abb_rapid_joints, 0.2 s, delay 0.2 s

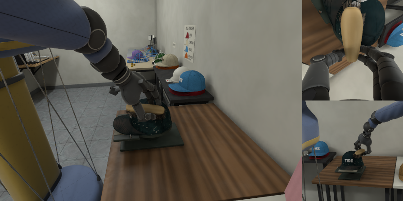R joints 67 61 -96 121 -32 -26 55, 686 -191 187, 43 42 -80, 14 84 52, 31, tips 0 -29 177, 15 24 176, -15 26 177. Torso joints 895. Base. Camera 722 -715 469, -7 90 -42, 100 7 -3
MoveAbsJ [67.4,61.1,-96.1,121.0,-32.2,-25.6,54.9], vmax, fine, tool0;
g_MoveTo 31.1;
Set_thumb [0.0,-28.6,176.8];
Set_index [15.2,24.3,175.5];
Set_middle [-15.2,25.7,177.3];
Set_torso [894.7];
Set_base [0.0,0.0,0.0];

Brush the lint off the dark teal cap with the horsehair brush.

MoveAbsJ [71.9,57.7,-95.3,116.8,-43.1,-14.8,58.4], vmax, fine, tool0;
g_MoveTo 16.1;
Set_thumb [0.0,0.5,165.7];
Set_index [15.2,1.3,167.2];
Set_middle [-15.2,5.5,170.2];
Set_base [0.1,0.0,0.1];
